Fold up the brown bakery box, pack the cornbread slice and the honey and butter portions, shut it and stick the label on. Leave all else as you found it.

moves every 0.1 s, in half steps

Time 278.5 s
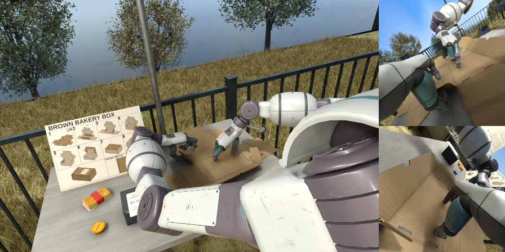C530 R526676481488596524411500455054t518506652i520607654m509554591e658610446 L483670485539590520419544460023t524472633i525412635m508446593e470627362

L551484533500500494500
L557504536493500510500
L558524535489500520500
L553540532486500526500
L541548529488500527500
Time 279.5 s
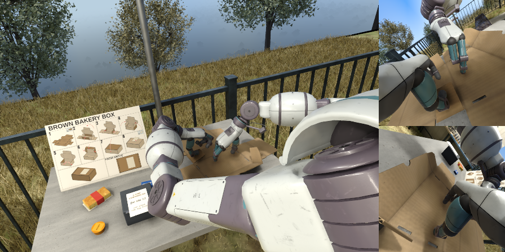C530 R526676481488596524411500455054t518506652i520607654m509554591e658610446 L500674493524596512414527457023t524472633i525412635m508446593e476626370

Lt500501500
L497510506
hold
hold
Lt500500501
hold
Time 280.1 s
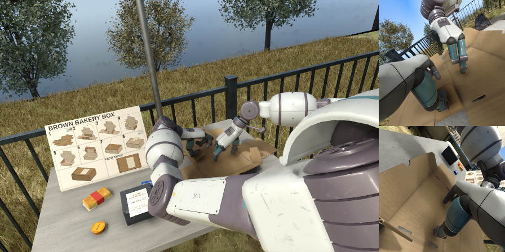C530 R526676481488596524411500455054t518506652i520607654m509554591e658610446 L500674493524596512414527457024t524473633i525412635m508446593e476626370

hold
hold
hold
L489492503501498493500
L477474497505498486500
L465470491510500479500
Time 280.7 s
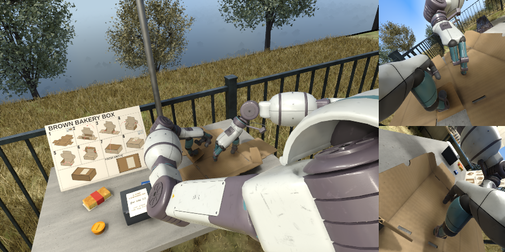C530 R526676481488596524411500455054t518507652i520607654m509554591e658610446 L498671492528595515415531457024t524472634i525412635m508446593e474626368

L460478486511500477500
L455490484508500480500
L452498484507500484500
L459504488503500489500
L467508490
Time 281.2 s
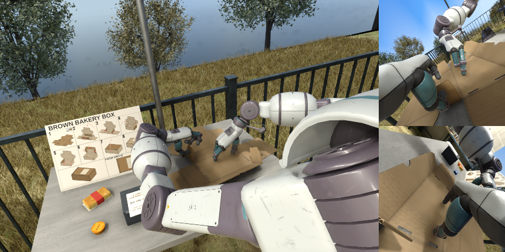C530 R526676481488596524411500455054t518506652i520607654m509554591e658610446 L489666488541589522421546460024t524472634i525412635m508446593e471628363

L472512495
L472514495
L477498495
L482474499
L486460500
